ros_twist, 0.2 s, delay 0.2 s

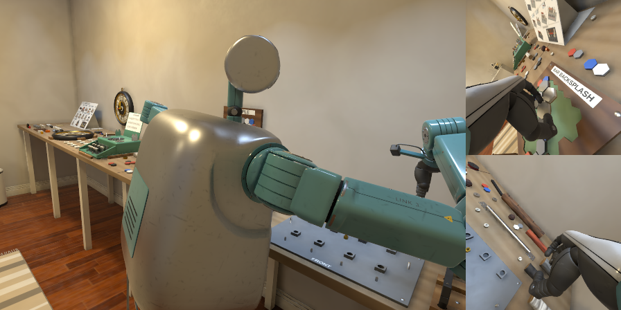R 582 -221 189, 4 2 -100, 88 48 4, 23, tips 17 21 106, 16 73 107, 6 44 74. L 260 611 74, -14 -1 -99, 30 -95 -3, 16, tips 18 -25 107, 18 -67 108, 6 -45 63. Base. Camera -191 -599 446, 46 86 -22, 89 -46 5

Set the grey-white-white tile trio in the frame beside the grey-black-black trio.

right_twist: {linear: {x: 0.000, y: 0.000, z: 0.000}, angular: {x: 0.00, y: 0.00, z: 0.00}}
right_gripper: {position: 0.023}
right_thumb: {thumb_x: 0.000, thumb_y: 0.000, thumb_z: 0.000}
right_index: {index_x: 0.000, index_y: 0.000, index_z: 0.000}
right_middle: {middle_x: 0.000, middle_y: 0.000, middle_z: 0.000}
left_twist: {linear: {x: -0.004, y: -0.005, z: -0.087}, angular: {x: 0.00, y: 0.00, z: 0.00}}
left_gripper: {position: 0.001}
left_thumb: {thumb_x: 0.000, thumb_y: 0.000, thumb_z: 0.000}
left_index: {index_x: 0.000, index_y: 0.000, index_z: 0.000}
left_middle: {middle_x: 0.000, middle_y: 0.000, middle_z: 0.000}
cmd_vel: {linear: {x: 0.000, y: 0.000}, angular: {z: 0.00}}
